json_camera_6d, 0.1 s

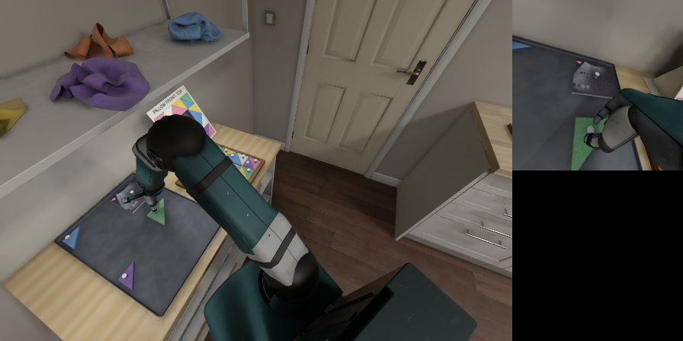R -413 151 820, -5 85 52, -53 -46 71, 11, tips 15 28 124, 15 66 125, 6 44 74. Base. Camera 769, 0 -65 -76
{"arm": {"position": [-0.413, 0.151, 0.820], "rotation": [-0.849, 0.240, -0.471, -0.526, -0.464, 0.713], "gripper": 0.011, "thumb": [0.015, 0.028, 0.124], "index": [0.015, 0.066, 0.125], "middle": [0.006, 0.044, 0.074]}, "base": [0.000, 0.000, 0.000]}

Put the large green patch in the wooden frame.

{"arm": {"position": [-0.413, 0.159, 0.829], "rotation": [-0.850, 0.241, -0.469, -0.525, -0.466, 0.712], "gripper": 0.010, "thumb": [0.015, 0.031, 0.124], "index": [0.015, 0.063, 0.125], "middle": [0.006, 0.044, 0.074]}, "base": [0.000, 0.000, 0.000]}
